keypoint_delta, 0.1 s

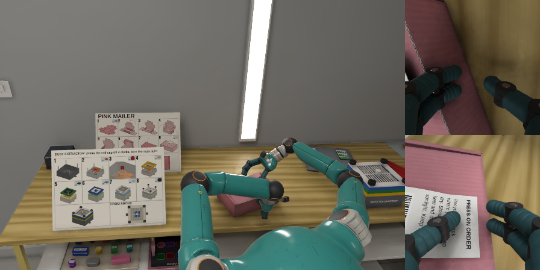R 231 853 1192, -77 61 -19, -42 -26 87, 28, tips 0 -22 145, 12 23 147, -12 23 146. L 276 898 1041, 2 82 57, -3 57 -82, 23, tips 0 21 146, 12 -20 147, -12 -19 147. Base. Camera 944, 1 48 88, 100 -3 0

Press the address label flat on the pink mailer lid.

R512507475506505489496499509t500488503i500500500m500500500 L500500500500503497500498504t500500500i500500500m500499500 B500500500
